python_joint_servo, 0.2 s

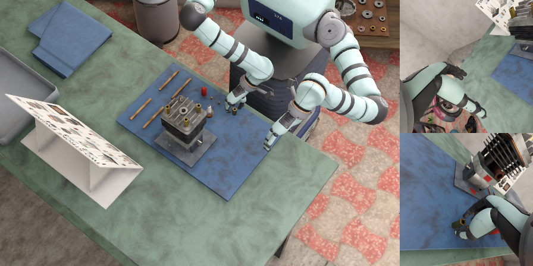R joints 121 14 -99 104 -137 109 -69, 415 66 47, 0 0 -100, 87 -50 0, 17, tips 12 19 104, 13 59 105, 5 37 62. L joints 71 73 -15 103 118 -121 70, 539 307 286, 0 0 -100, -98 18 0, 81, tips 13 7 104, 17 -86 105, 3 -86 105. Torso joints 178. Base. Camera 1276 623 1719, -37 -31 -87, -62 79 -2
right.servo_j([2.117, 0.246, -1.734, 1.817, -2.391, 1.896, -1.206])
right.gripper.move(0.017)
right.move_thumb(0.012, 0.019, 0.104)
right.move_index(0.013, 0.059, 0.105)
right.move_middle(0.005, 0.037, 0.062)
left.servo_j([1.247, 1.270, -0.262, 1.803, 2.055, -2.114, 1.220])
left.gripper.move(0.081)
left.move_thumb(0.013, 0.007, 0.104)
left.move_index(0.017, -0.086, 0.105)
left.move_middle(0.003, -0.086, 0.105)
torso.move(0.178)
base.move(0.000, 0.000, 0.000)

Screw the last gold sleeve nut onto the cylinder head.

right.servo_j([2.114, 0.242, -1.737, 1.812, -2.393, 1.893, -1.204])
right.move_index(0.013, 0.060, 0.105)
left.gripper.move(0.080)
left.move_thumb(0.013, 0.008, 0.104)
